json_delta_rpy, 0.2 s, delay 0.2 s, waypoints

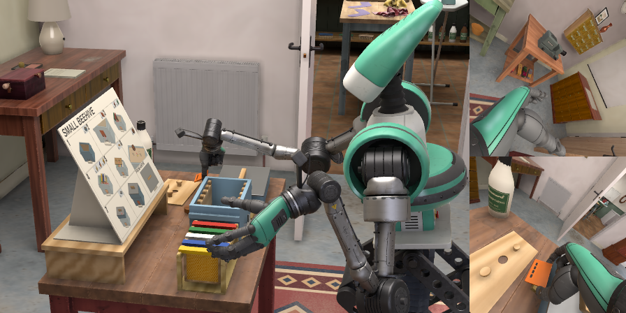R 653 -292 78, 12 -2 -99, 19 -98 4, 32, tips 15 14 124, 15 78 125, 6 44 65, -9 41 58, -21 40 52. L 356 538 334, 98 -5 -17, 2 -92 39, 96, tips 15 12 123, 21 -106 124, 4 -106 125, -13 -107 122, -28 -104 102. Base. Camera -2 1733 952, 25 -90 -36, -96 -26 0

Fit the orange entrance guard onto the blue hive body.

{"right": {"position": {"x": -20.4, "y": 2.5, "z": 12.6}, "rotation": {"roll": -5.2, "pitch": -3.0, "yaw": 16.4}, "grip": 0.18, "thumb": {"thumb_x": 0.6, "thumb_y": 13.8, "thumb_z": -2.2}, "index": {"index_x": 1.2, "index_y": -13.6, "index_z": -2.0}, "middle": {"middle_x": 0.0, "middle_y": 0.5, "middle_z": -1.0}, "ring": {"ring_x": -0.1, "ring_y": 0.2, "ring_z": -0.2}, "little": {"little_x": -0.1, "little_y": 1.3, "little_z": -1.2}}, "left": {"position": {"x": -0.2, "y": -0.1, "z": 0.1}}, "base": {"forward": 0.6, "left": 0.0, "turn_left": 0.0}}
